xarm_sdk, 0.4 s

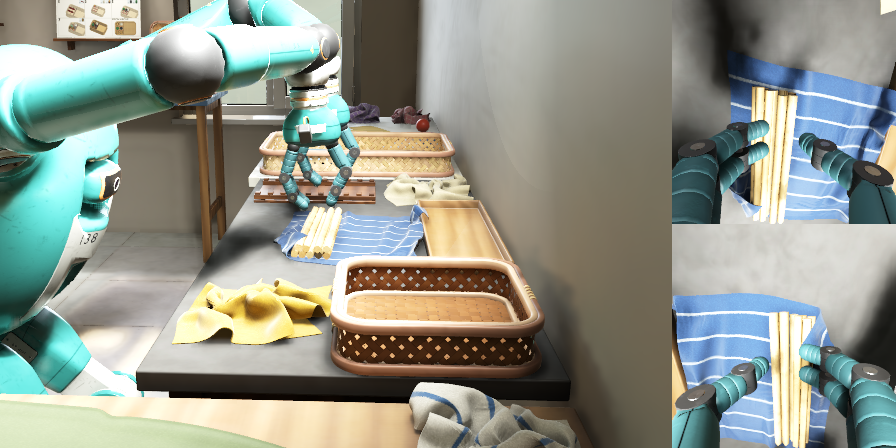R 528 -72 92, 7 -1 -100, -100 0 -7, 27, tips 0 -23 146, 12 22 147, -12 22 146. L 538 95 92, 8 -1 -100, 100 -1 8, 27, tips 0 23 145, 12 -22 147, -12 -22 147. Base. Camera 609 -1269 391, -4 96 -27, 100 4 0
right.set_servo_cartesian([528.0, -72.0, 91.7, -175.8, -0.3, -90.3])
right.set_gripper_position(185)
right.move_thumb(0.0, -22.7, 145.8)
right.move_index(11.5, 22.0, 146.8)
right.move_middle(-11.5, 21.5, 146.5)
left.set_servo_cartesian([538.2, 95.5, 92.0, 175.6, 0.3, 89.3])
left.set_gripper_position(184)
left.move_thumb(0.0, 22.7, 145.4)
left.move_index(11.5, -21.6, 146.5)
left.move_middle(-11.5, -21.7, 146.6)
base.move(0.0, 0.0, 0.0)

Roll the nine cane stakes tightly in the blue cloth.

right.set_servo_cartesian([520.1, -65.5, 87.7, -173.8, -0.2, -90.8])
right.set_gripper_position(175)
right.move_thumb(0.0, -21.7, 145.8)
right.move_index(11.5, 21.4, 146.7)
right.move_middle(-11.5, 22.0, 146.4)
left.set_servo_cartesian([529.7, 94.9, 88.0, 174.2, 0.2, 88.8])
left.set_gripper_position(171)
left.move_thumb(0.0, 21.7, 145.4)
left.move_index(11.5, -21.5, 147.5)
left.move_middle(-11.5, -20.7, 146.6)
base.move(0.0, 0.1, 0.0)
